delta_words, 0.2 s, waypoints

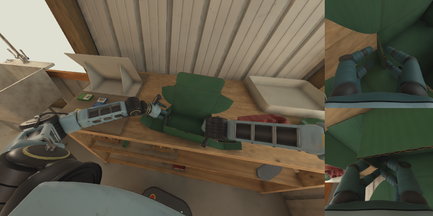R 251 484 299, 34 80 50, -82 0 57, 0, tips 18 -7 130, 19 5 129, -19 8 129, -19 -1 128. L 17 493 418, 65 63 41, 54 0 -84, 24, tips 19 20 131, 19 -20 131, -19 -20 131, -19 20 131. Base. Head 22 48. Camera 1396, 0 74 67, 100 0 0

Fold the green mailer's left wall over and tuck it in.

R down 6 tipaway 0 open 1t501524486i497468476m500467476r500529477 L right 10 up 5 near 5 tipnear 11 ccw 15 tipleft 12 open 1t500500500i500500500m500500500r500500500 B500500500 E499500
